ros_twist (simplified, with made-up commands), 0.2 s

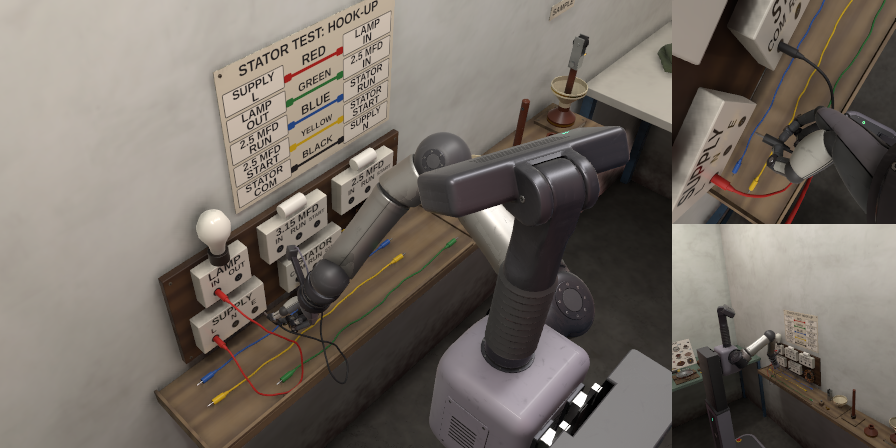R 513 32 112, 48 71 -52, 1 -59 -81, 2, tips 16 28 91, 16 48 92, 5 38 53, -9 36 47. Base. Camera -167 515 1181, 52 -50 -70, -70 -71 -1

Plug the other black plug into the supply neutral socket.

twist: {linear: {x: 0.038, y: 0.115, z: -0.037}, angular: {x: 0.05, y: -0.05, z: -0.20}}
gripper: {position: 0.000}
thumb: {thumb_x: 0.000, thumb_y: 0.000, thumb_z: 0.000}
index: {index_x: 0.000, index_y: 0.000, index_z: 0.000}
middle: {middle_x: 0.000, middle_y: 0.000, middle_z: 0.000}
ring: {ring_x: 0.000, ring_y: 0.000, ring_z: 0.000}
cmd_vel: {linear: {x: 0.000, y: 0.000}, angular: {z: 0.00}}
